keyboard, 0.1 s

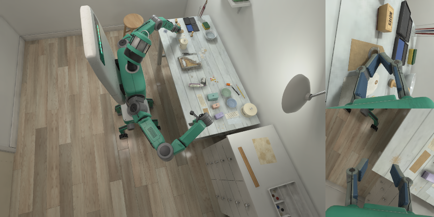R 326 1207 388, -15 97 21, 82 0 57, 50. L 305 1411 1585, 53 62 59, 41 -79 46, 1. Base. Camera 1441, 7 92 38, 100 -7 0

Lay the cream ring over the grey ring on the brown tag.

L> z15
